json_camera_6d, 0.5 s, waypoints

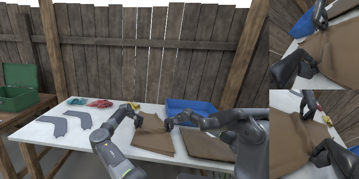R 252 315 945, -6 93 37, -67 -31 67, 0, tips 16 35 125, 22 47 125, 5 47 125, -12 47 122, -27 86 110. L 32 297 970, 1 93 38, -85 20 -49, 0, tips 16 -34 124, 22 -48 125, 7 -49 126, -13 -47 122, -28 -88 110. Base. Camera 641, 4 -94 -35
{"right": {"position": [0.252, 0.315, 0.945], "rotation": [-0.740, 0.209, -0.639, -0.670, -0.315, 0.673], "gripper": 0.000, "thumb": [0.016, 0.035, 0.125], "index": [0.022, 0.047, 0.125], "middle": [0.005, 0.047, 0.125], "ring": [-0.012, 0.047, 0.122], "little": [-0.027, 0.086, 0.110]}, "left": {"position": [0.032, 0.297, 0.970], "rotation": [0.533, 0.315, -0.786, -0.846, 0.204, -0.492], "gripper": 0.000, "thumb": [0.016, -0.034, 0.124], "index": [0.022, -0.048, 0.125], "middle": [0.007, -0.049, 0.126], "ring": [-0.013, -0.047, 0.122], "little": [-0.028, -0.088, 0.110]}, "base": [0.000, 0.000, 0.000]}

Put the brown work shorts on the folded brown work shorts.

{"right": {"position": [0.254, 0.315, 0.942], "rotation": [-0.735, 0.211, -0.645, -0.676, -0.312, 0.668], "gripper": 0.070, "thumb": [0.015, -0.001, 0.124], "index": [0.021, 0.092, 0.126], "middle": [0.005, 0.091, 0.127], "ring": [-0.014, 0.093, 0.123], "little": [-0.027, 0.093, 0.108]}, "left": {"position": [0.032, 0.298, 0.970], "rotation": [0.532, 0.316, -0.786, -0.847, 0.203, -0.492], "gripper": 0.000, "thumb": [0.019, -0.070, 0.107], "index": [0.018, -0.029, 0.115], "middle": [0.005, -0.038, 0.120], "ring": [-0.013, -0.047, 0.122], "little": [-0.028, -0.089, 0.110]}, "base": [0.000, 0.000, 0.000]}
